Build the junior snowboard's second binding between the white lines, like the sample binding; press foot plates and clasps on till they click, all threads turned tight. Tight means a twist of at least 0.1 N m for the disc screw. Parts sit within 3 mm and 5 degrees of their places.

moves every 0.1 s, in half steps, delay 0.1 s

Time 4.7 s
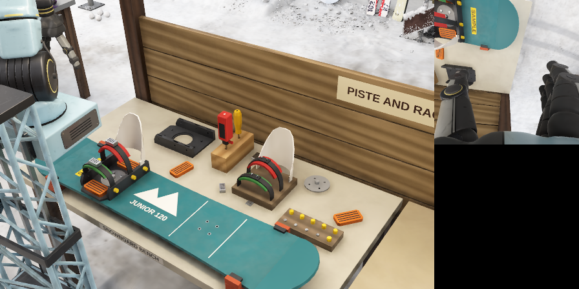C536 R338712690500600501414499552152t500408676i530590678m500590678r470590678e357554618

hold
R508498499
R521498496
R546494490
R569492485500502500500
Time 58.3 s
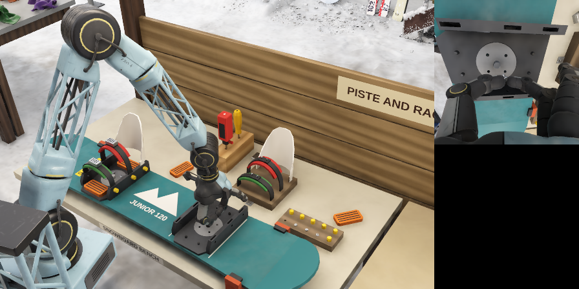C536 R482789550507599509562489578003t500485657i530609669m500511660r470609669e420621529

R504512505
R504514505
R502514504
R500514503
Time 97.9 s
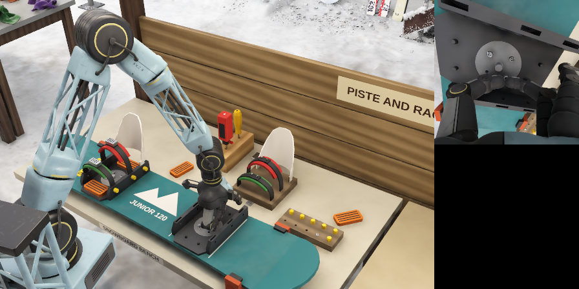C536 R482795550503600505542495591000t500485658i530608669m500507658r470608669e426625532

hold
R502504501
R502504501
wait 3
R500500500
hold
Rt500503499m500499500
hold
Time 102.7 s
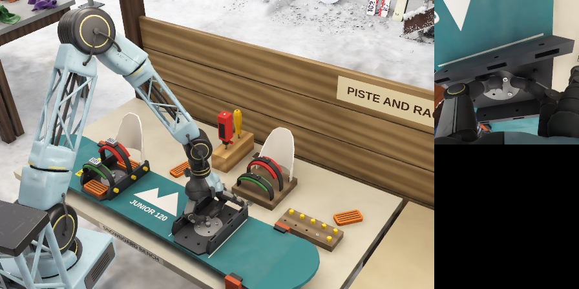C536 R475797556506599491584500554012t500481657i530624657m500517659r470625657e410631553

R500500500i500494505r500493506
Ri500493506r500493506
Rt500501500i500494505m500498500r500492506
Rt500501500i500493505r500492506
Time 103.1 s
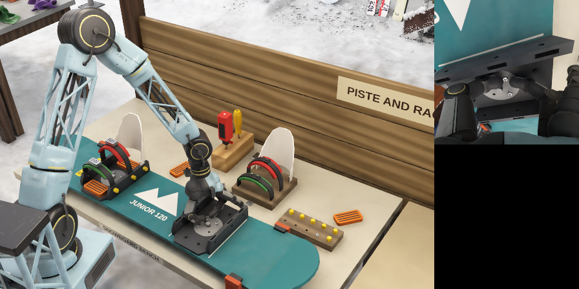C536 R475797556506599491584500554010t500481657i530620661m500515659r470619662e410631553

Rt500502500i500492505r500493505
R500498500i500493505m500498500r500494504
R500494500r500495503
R500490500t500502500i500497502
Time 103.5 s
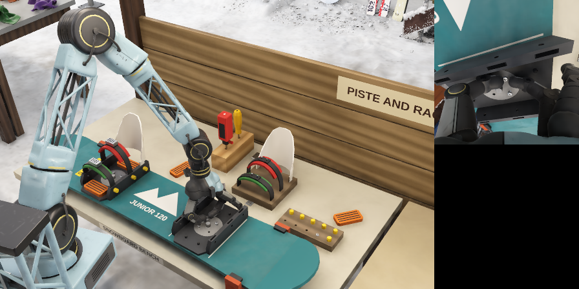C536 R475797557506599491584500554007t500483657i530611667m500513659r470612667e410631553

R501490498m500498500
R501490498t500502500
R500492500
Rt500500501i500517488m500500501r500516488
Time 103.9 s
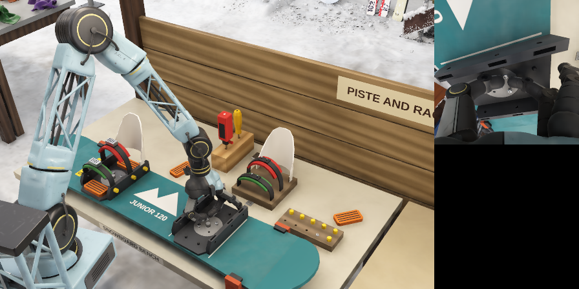C536 R475795556506599491584500554004t500484657i530608669m500511659r470608669e409630552

Rt500503501m500497501
Rt500504501m500496501
Rt500497500m500505500
Rt500494500m500508500
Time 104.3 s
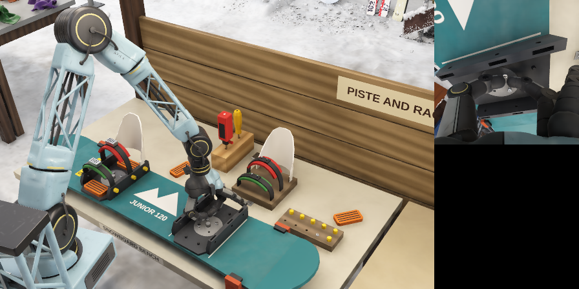C536 R475795556506599491584500554000t500486658i530624658m500509660r470623658e409629551

hold
hold
Rm500502500
hold
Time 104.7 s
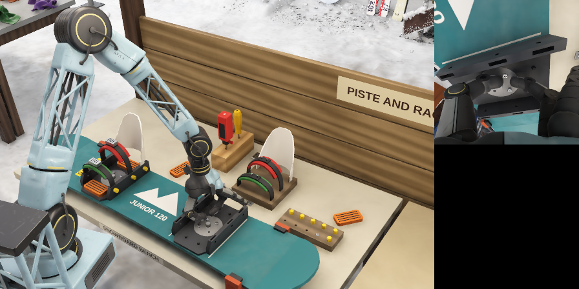C536 R475795556506599491584500554013t500481658i530625657m500517660r470624657e409629551

hold
R500504500500500497500
R498508499501502496500
R497512500502502494500
R497510500
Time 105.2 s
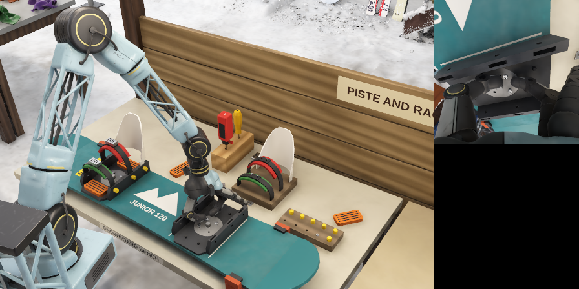C536 R475796556508599491584498554014t500481658i530625657m500517660r470624657e408630552

R500508500500500497500
R500506500
hold
hold
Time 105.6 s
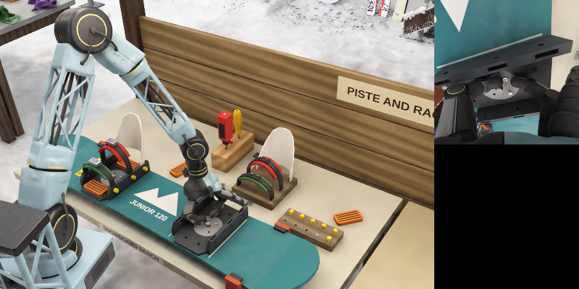C536 R475797557509599491584497554013t500481657i530625657m500517660r470624657e409630553

Rt500501501m500499500
Rt500505500m500495500
hold
Rm500495500
Rt500503500m500500501
Rt500499500m500498499
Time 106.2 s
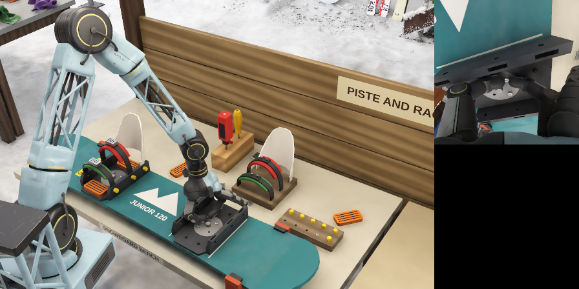C536 R475797557509599491584497554006t500485657i530625657m500514660r470624657e409630553

Rt500501499i500496503m500496498r500494505
Rt500500499i500493506r500493506
Rt500501500i500492506m500496499r500492506
Ri500492506m500497499r500492506
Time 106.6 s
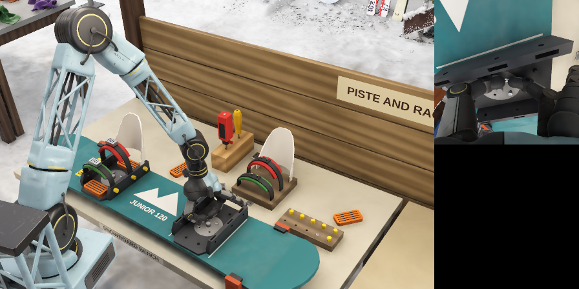C536 R475797557509599491584497554004t500485657i530621660m500512659r470620660e409630553

Ri500492506r500492506
Rt500502499i500492505r500492505
Ri500492505r500492505
Ri500494504r500492505
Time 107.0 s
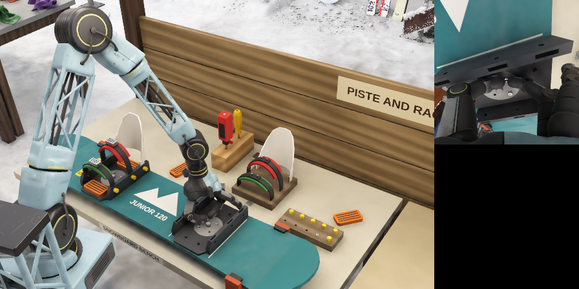C536 R475797557509599491584497554004t500485657i530612667m500512659r470611667e409630553

Ri500494503
hold
R498500499
R498498499
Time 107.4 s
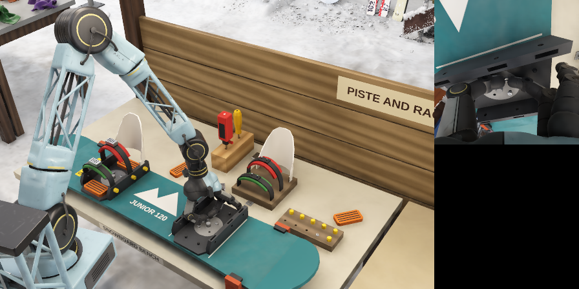C536 R475797557510599492584496554003t500485657i530605671m500512659r470608669e408630553

R498496499
R498494499
R500494500t500501500i500502500m500498500r500497501
R500492500i500504498r500501499
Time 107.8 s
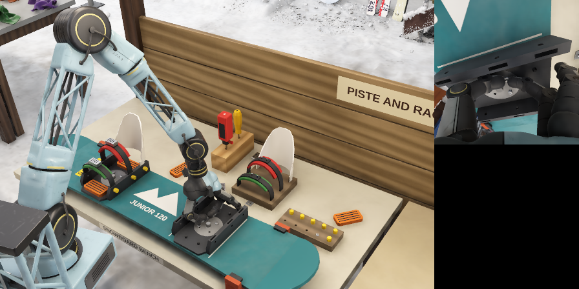C536 R475796557510599492584496554003t500485657i530603672m500512659r470606671e408630552

Ri500504498r500503498
R502494501i500504498m500498499r500505498
Rt500503499i500504498r500504498
hold
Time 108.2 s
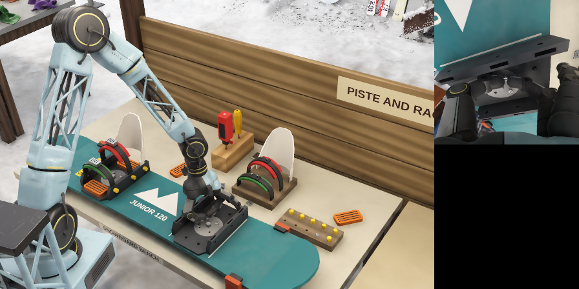C536 R474795556509599491584497554003t500484658i530607670m500511660r470607670e407629552

Ri500501499r500501499
hold
Rm500499500
Ri500498501r500498501
Rt500503498r500497502
Rt500502498i500502499m500501500r500501499
Rt500498499i500510493m500506501r500510493
Rt500495499i500514489m500510501r500515489
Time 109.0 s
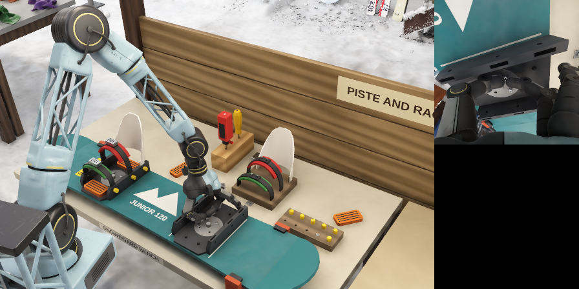C536 R474795556509599491584497554001t500484658i530609669m500509659r470608669e407629552

Rt500495500i500513490
Rt500496500m500506501r500509493
hold
Ri500501499
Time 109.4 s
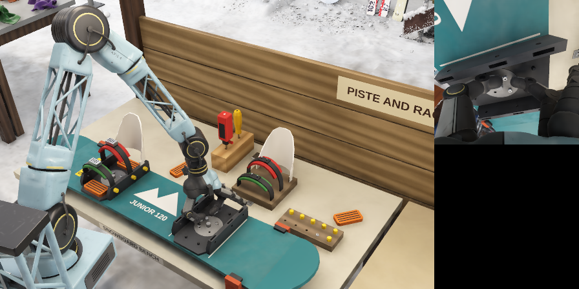C536 R475795557509599491584497554015t500480658i530624658m500518660r470623659e407629552

hold
R500496500
R501492498
R510482497
R522472494502502501500t500501500
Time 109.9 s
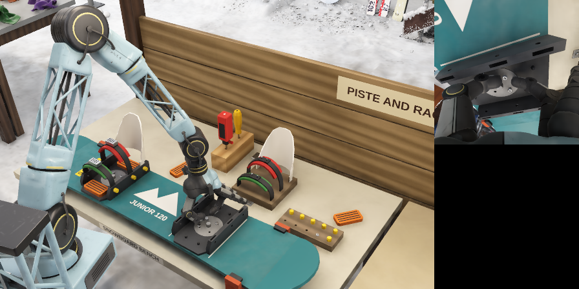C536 R475794557509599491584497554017t500479658i530625657m500519660r470625657e407629551

R546462493m500499500
R570456488502504501500
R595458485504506501500
R616466481506508502500
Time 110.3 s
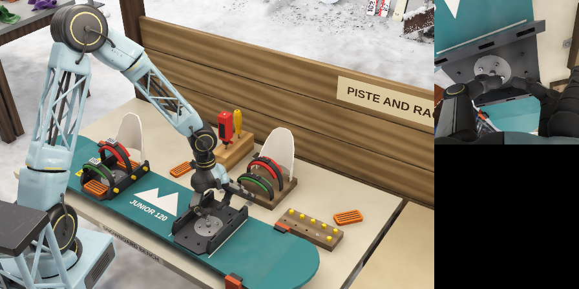C536 R483787555509599492585497552015t500480658i530625657m500518660r470625657e408627548

R628480478506508502500
R633496479504508501500e583540504
R631512478504508501500e591550507
R631522478504506501500e597558502
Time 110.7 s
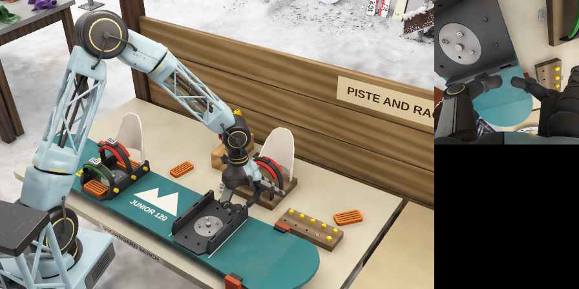C536 R508783551507600495588496547015t500480658i530625657m500518660r470625657e423631546

R634528477507506501500e601562494
R633530479507508501500e600566492
R628534478506508499500e598570488
R623540479506508499500e593574484
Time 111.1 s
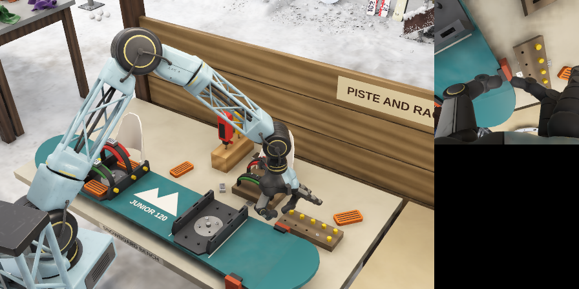C536 R535788547505600498590497543015t500480658i530625657m500518660r470625657e443645546

R606542481506506499500e582570482
R587540486506504499500e567562486
R557534491504504498500e546546490
R534528496502502497500
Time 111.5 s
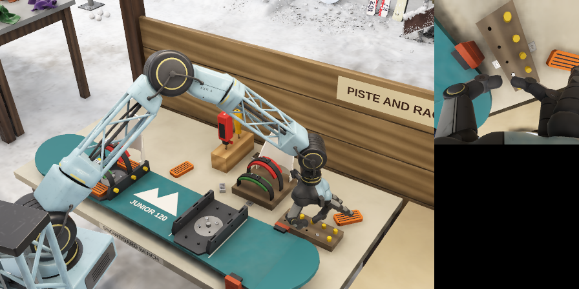C536 R557795543503600501592496539015t500480658i530625657m500518660r470625657e461659543

R513516500
R502508501
hold
hold
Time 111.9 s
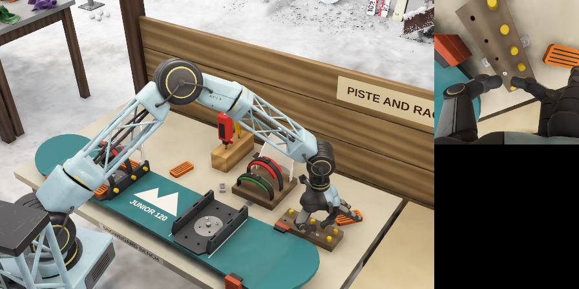C536 R562800543504600502592495538015t500480658i530625657m500518660r470625657e464664543

hold
R500510500
R502520501
R503530500500502500500
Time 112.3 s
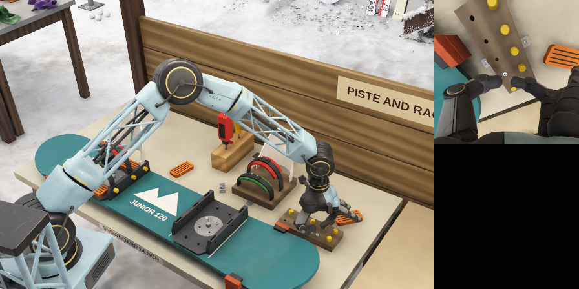C536 R562801543505600502592495538015t500480658i530625657m500518660r470625657e465664543

R503532500
R500526497500502497500
R500516500
R500506500
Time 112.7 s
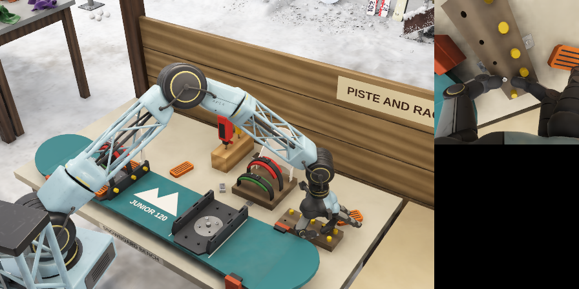C536 R562806543506600502593494537014t500480657i530625657m500518660r470625657e467667543

hold
Rt500499502
hold
Rt500499503
R500504500
R500502500t500500502m500498500
Rt500503501m500495500
Rt500504501
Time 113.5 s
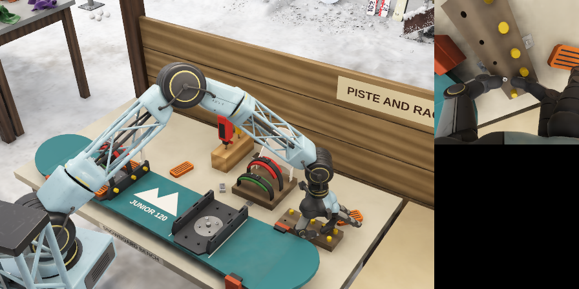C536 R562806543506600502593494537013t500481657i530625657m500517660r470625657e466667543

Rm500495500
Rt500503501m500495500
Rt500503501m500495500
Rt500498501m500499500
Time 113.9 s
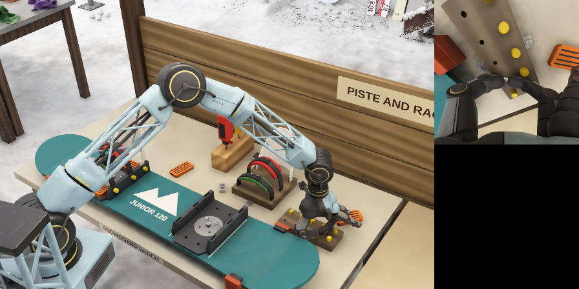C536 R562806543506600502593494537004t500484658i530625657m500512660r470625657e466667543

Rt500500499i500497502m500497498r500498502
Ri500493506r500495504
Rt500502499i500493506m500496498r500493506
R500502500i500493506m500497499r500494505
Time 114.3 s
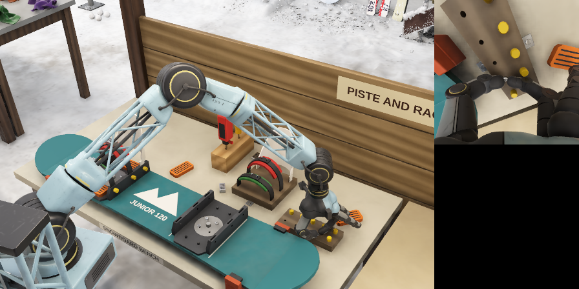C536 R562806543506600502593494537004t500484657i530621660m500511660r470622660e466667543

R500500500i500492506r500493506
R500496500i500493505
R500490500
R500484500i500495503r500499500
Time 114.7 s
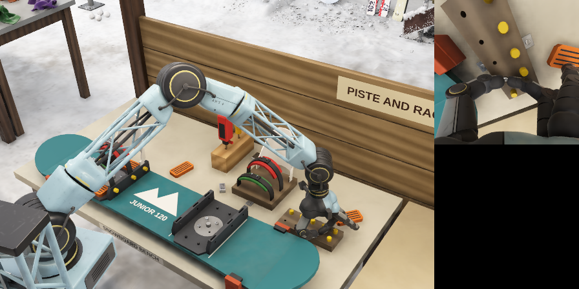C536 R562805543506600502593494537003t500484657i530612667m500511660r470615665e466667543

R500478500
R500474500
R500476500
R500482500
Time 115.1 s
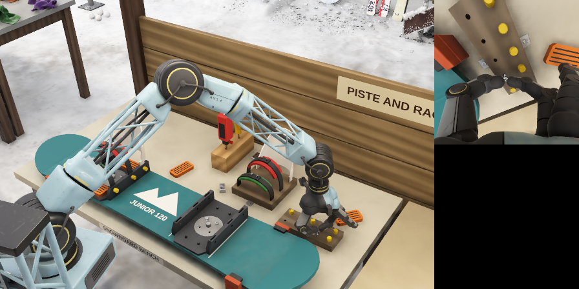C536 R562801543506600502593494537003t500484658i530609669m500511660r470609669e465664543

hold
hold
hold
R490492500500498500500
R477484500500496500500
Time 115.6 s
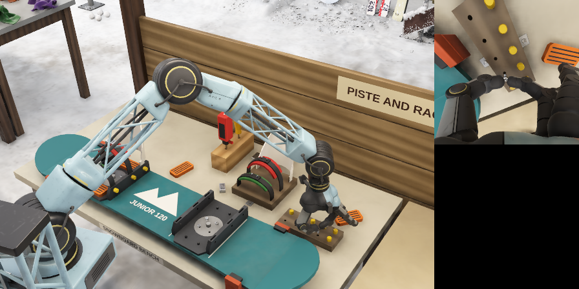C536 R562800543506600502593494537003t500484658i530608669m500511660r470609670e464663543

R459470501500492500500
R440462499500490500500
R419452500500486500500
R400448498500482500500e426418488
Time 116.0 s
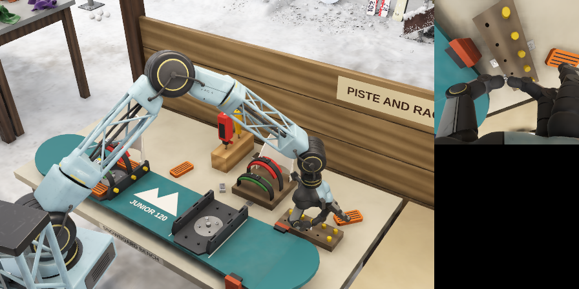C536 R556796543506600502591494540003t500484658i530608669m500511660r470609670e459656542

R386450500501480498500e418414482
R380458498500480500500e417418476
R374466499502478501500e419424470
R374472499502476501500
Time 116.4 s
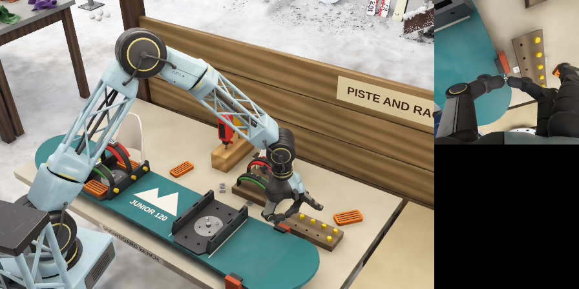C536 R533785542507600504585492553003t500484658i530608669m500511660r470609670e443638537

R372476499502478501500
R373480500500478500500
R374488499500478500500
R377498498499478502500
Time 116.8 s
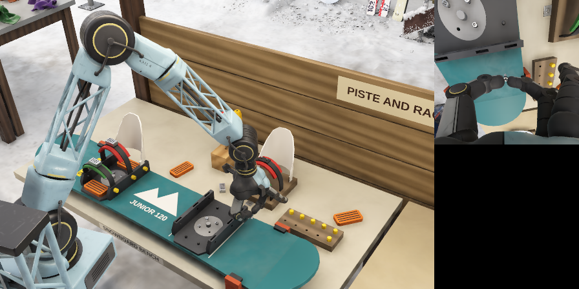C536 R507780542508599506575490565003t500484658i530608669m500511660r470609670e426624529

R387512499500480503500
R400524501502482501500
R424534500502486501500
R444534497500490503500
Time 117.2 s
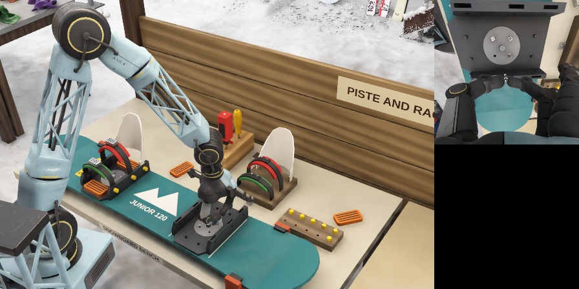C536 R484782542507599508565489575003t500484658i530608669m500511660r470609670e416617522

R469530501
R484522501500498500500
R497512500
hold
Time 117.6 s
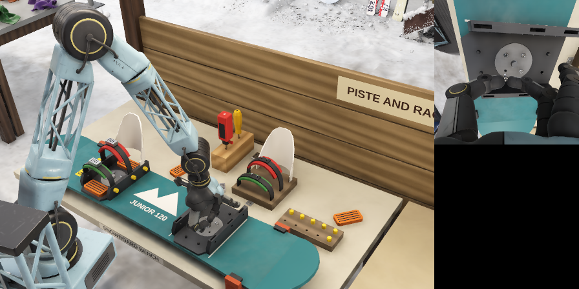C536 R476788542507599508561490578003t500484658i530608669m500511660r470609670e417618522

R500502500
hold
hold
hold
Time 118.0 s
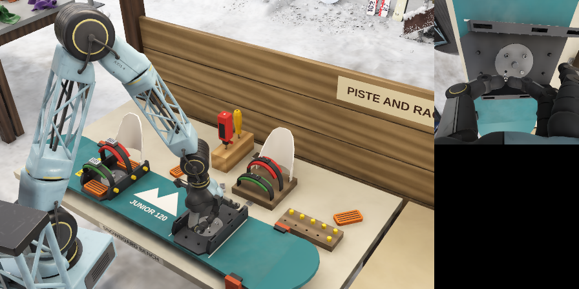C536 R476789541507599508561489578003t500484658i530608669m500511660r470609670e418618522

R502504501
R500510503
R500514503
R502516501
R502516501
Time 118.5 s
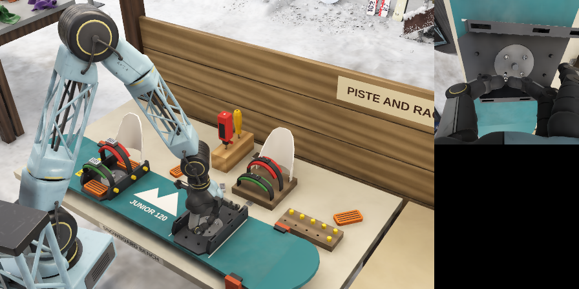C536 R476791542507599508561490579003t500484658i530608669m500511660r470609670e420619523

R500514500
R500510500
R500506500
R500504500
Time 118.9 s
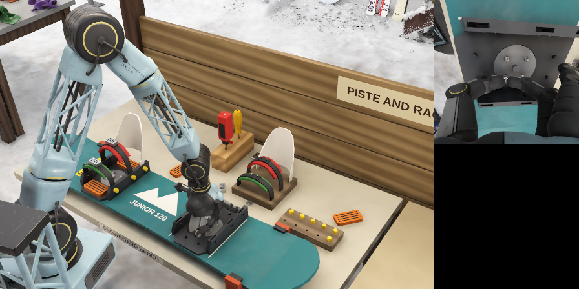C536 R476793542507599508561490579003t500484658i530608669m500511660r470609670e423621524

hold
hold
hold
R499502502
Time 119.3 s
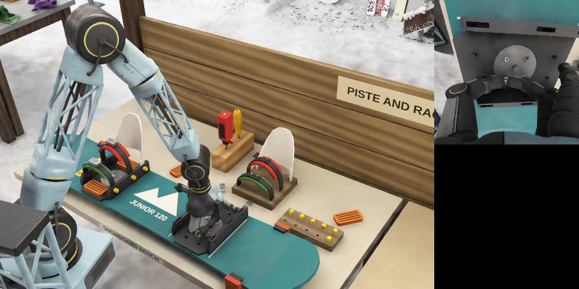C536 R476794542507599508561489578003t500484658i530608669m500511660r470609670e423621524

R499504502
R499508502
R500508500
R500508500
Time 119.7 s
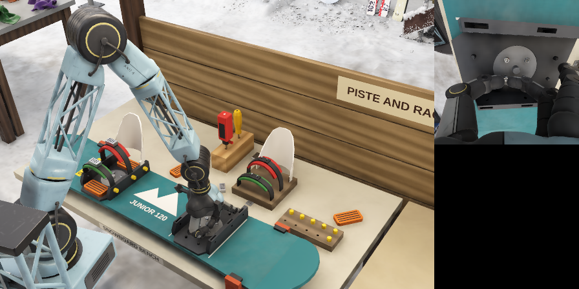C536 R476795542507599508561489578003t500484658i530608669m500511660r470609670e424621524

hold
R499502502
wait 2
R500502500t500501500m500498499r500503498
Rt500501500m500499500r500501500
Rt500499500m500501500
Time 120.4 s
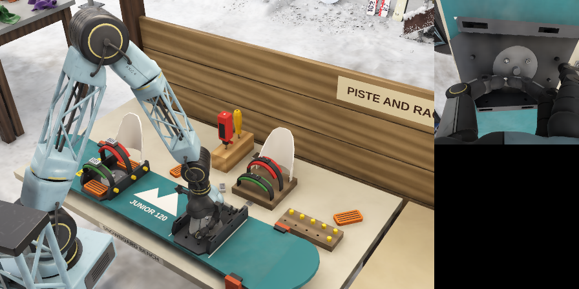C536 R476796542507599508561489578003t500484657i530608669m500511660r470609670e425622524

hold
Rt500498500m500502500r500499501
Rt500497500m500502500r500501500
Rt500493501i500501499m500506500
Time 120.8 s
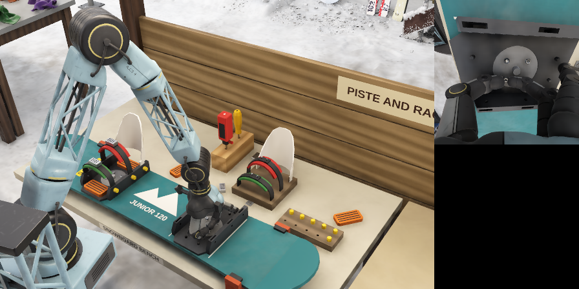C536 R476796542507599508561489578004t500484657i530608669m500512660r470609669e425622525

Rt500491501i500508494m500508500r500508494
Rt500495501i500512492r500511491
Rt500498500i500513491r500510492
Ri500509493m500502500r500505496
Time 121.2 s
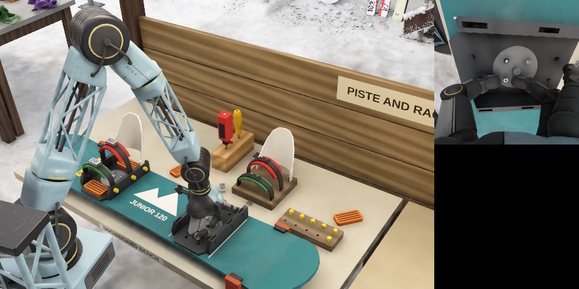C536 R476796542507599508561489578019t500477658i530618663m500519660r470614666e425622525

Rr500505496
R500498500i500502498
R500494500i500504496r500505496
R500484500r500505496
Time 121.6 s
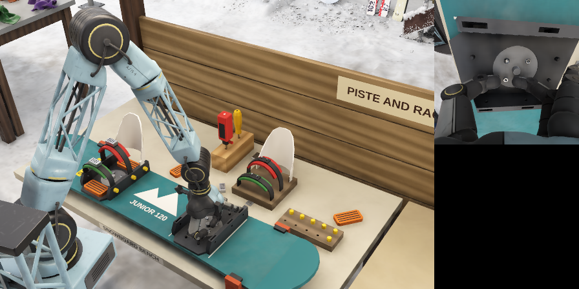C536 R476796542507599508561489578020t500477657i530621660m500520660r470617664e425622525

R500472500r500505496
R500464500i500503497r500505496
R500464500r500505496e464486497
R500474500
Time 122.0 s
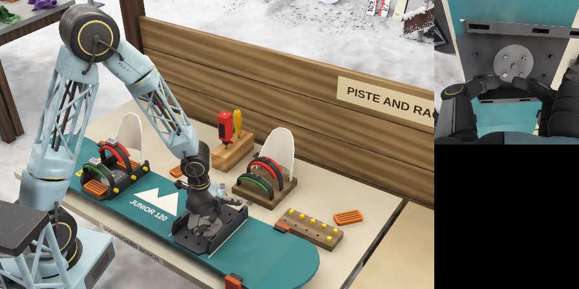C536 R476790542507599508561489579020t500477657i530621660m500520660r470622660e420619523

R500484500i500503497
R500494500
Rr500502498
Ri500503497
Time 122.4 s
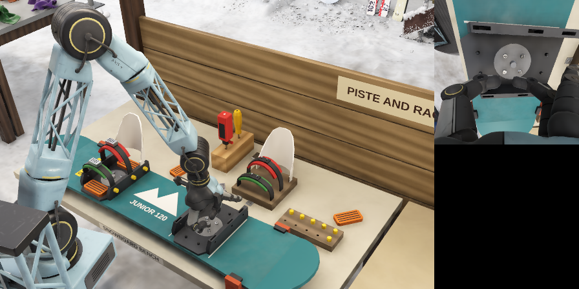C536 R476787542507599508561489578020t500477657i530620661m500520660r470623659e416618523

hold
Ri500503497r500503497
Rt500498503i500503497m500503502
Rt500483515i500503497m500517513
Rt500460522i500506494m500543521
Rt500443517i500508493m500558516
